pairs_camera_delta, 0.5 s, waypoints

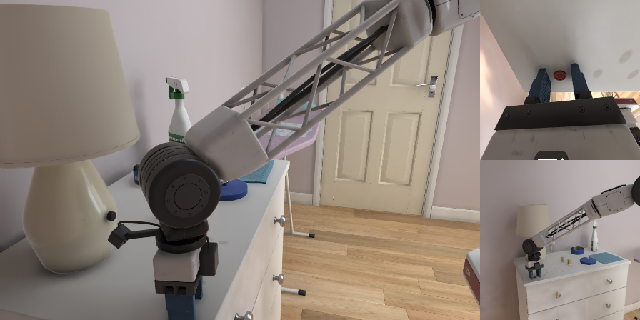R -80 208 527, 1 95 32, 10 -32 94, 37. Camera 376, -1 -95 -32

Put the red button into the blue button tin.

position x=+0 y=-10 z=-1 rotation rx=+0.0 ry=+0.0 rz=-0.1 grip=-37
